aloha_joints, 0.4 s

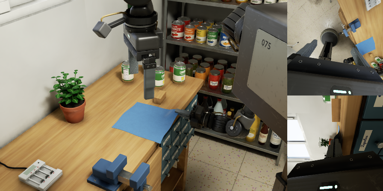R joints -43 17 -8 77 69 20 133, 128 -574 902, 71 -70 0, -16 -16 -97, 2. L joints 151 -13 -131 90 -26 59 -154, 453 -56 1392, 0 0 -100, 0 -100 0, 110. Torso joints 931. Camera 619 530 1723, -24 -82 -52, -96 29 -1
[2.632, -0.234, -2.291, 1.565, -0.461, 1.021, -2.692, 1.00, -0.748, 0.295, -0.138, 1.338, 1.205, 0.355, 2.324, 0.02, 0.931]

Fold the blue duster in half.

[2.631, -0.233, -2.291, 1.567, -0.461, 1.018, -2.692, 1.00, -0.810, 0.372, -0.203, 1.682, 1.213, 0.193, 1.319, 0.00, 0.932]
